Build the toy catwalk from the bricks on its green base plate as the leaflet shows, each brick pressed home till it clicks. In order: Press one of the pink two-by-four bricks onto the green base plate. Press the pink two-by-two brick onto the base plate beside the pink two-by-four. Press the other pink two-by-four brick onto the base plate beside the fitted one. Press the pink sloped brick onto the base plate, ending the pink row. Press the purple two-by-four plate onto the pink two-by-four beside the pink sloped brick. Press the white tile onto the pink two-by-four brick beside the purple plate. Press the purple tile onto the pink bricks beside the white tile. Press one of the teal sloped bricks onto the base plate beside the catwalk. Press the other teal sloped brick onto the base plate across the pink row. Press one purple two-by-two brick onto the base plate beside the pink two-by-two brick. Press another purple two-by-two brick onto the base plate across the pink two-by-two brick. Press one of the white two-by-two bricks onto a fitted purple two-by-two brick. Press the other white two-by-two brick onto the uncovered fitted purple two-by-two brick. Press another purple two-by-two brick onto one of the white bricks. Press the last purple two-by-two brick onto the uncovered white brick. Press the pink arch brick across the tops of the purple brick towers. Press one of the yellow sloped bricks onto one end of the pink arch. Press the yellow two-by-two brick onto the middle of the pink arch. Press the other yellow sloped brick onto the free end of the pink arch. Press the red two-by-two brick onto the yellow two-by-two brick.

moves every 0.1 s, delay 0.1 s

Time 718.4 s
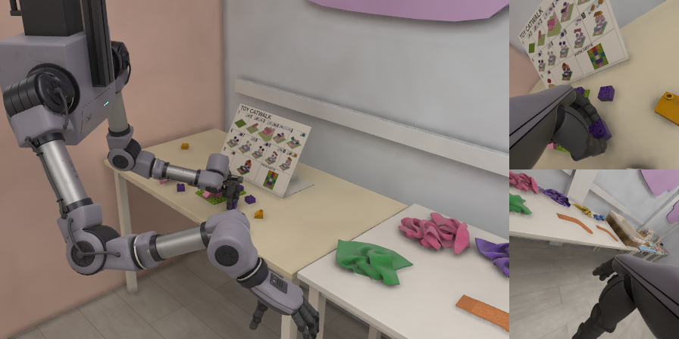C524 R512676452500600500600500491096t515488623i526605624m505606625r484606622l460602603e413647477 L478724677500600501470501405029t515478624i522433626m505434626r489460566l473462559e389662644

Lt503473492i499512496m500511495r500500497l500500497
Lt504464486i499517494m500516492
Lr500500497l500500498
L501493501500501500500t504465487i498519494m500518493r500500497l500500498
L503479503500504500500l500500498
L505471515500509500500t504465486r500500497l500500498
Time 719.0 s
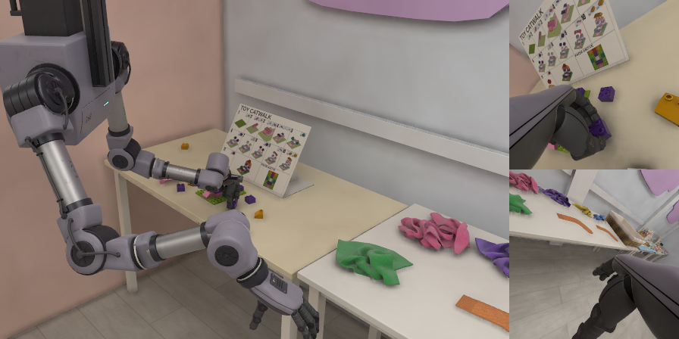C524 R512676452500600500600500491096t515488623i526605624m505606625r484606622l460602603e413647477 L478722677500600501469501405025t515475624i522434625m505435625r489460561l473462555e389662644

L506473531500514500500
L504479546500518500500m500517492r500499497l500499498
L498488553500519500500
L492496554500518500500
L489500555500519500500r500499499l500499498
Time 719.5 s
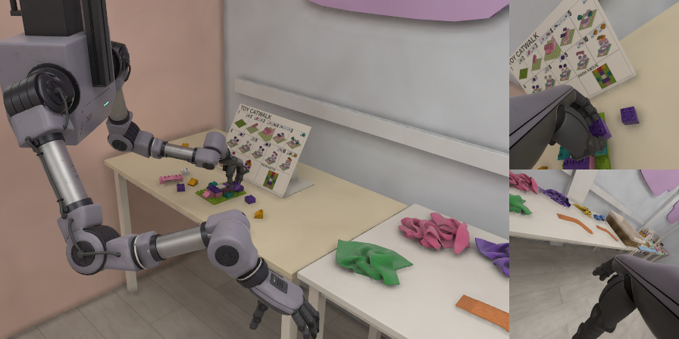C524 R512676452500600500600500491096t515488623i526605624m505606625r484606622l460602603e413647477 L479712696500600501444501417025t515475624i522435625m505435625r488459557l473461553e384654666

L488502552500518500500
L488504546500516500500
L490506537500512499500r500499499
L492508528500508499500
L495508518500504500500
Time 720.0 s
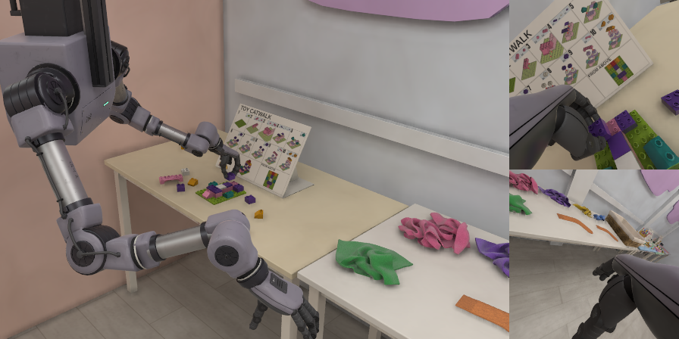C524 R512676452500600500600500491096t515488623i526605624m505606625r484606622l460602603e413647477 L474714720500600501423501436025t515475624i522435625m505435625r488458556l472460551e379636688

hold
L500501501
hold
hold
hold
hold
